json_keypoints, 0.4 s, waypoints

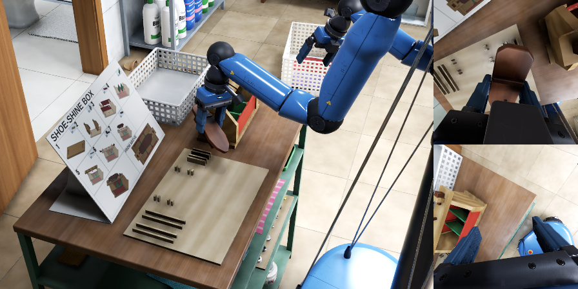R 398 -186 201, 42 4 -91, -56 -78 -29, 94. L 506 257 160, 8 13 -99, -35 -93 -15, 53. Base. Camera -273 1386 1152, 44 -66 -61, -83 -56 1
{"right": {"points": [347.7, -190.7, 309.7, 429.8, -141.4, 217.7, 366.1, -229.8, 184.1]}, "left": {"points": [495.4, 242.3, 278.1, 492.8, 223.5, 154.0, 518.2, 291.5, 165.0]}, "base": [0.0, 0.0, 0.000]}

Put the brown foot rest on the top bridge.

{"right": {"points": [347.4, -190.8, 309.8, 429.5, -141.6, 217.8, 365.8, -229.9, 184.2]}, "left": {"points": [506.1, 209.7, 312.4, 523.8, 182.2, 192.6, 519.9, 245.6, 194.3]}, "base": [0.1, 0.0, 0.000]}
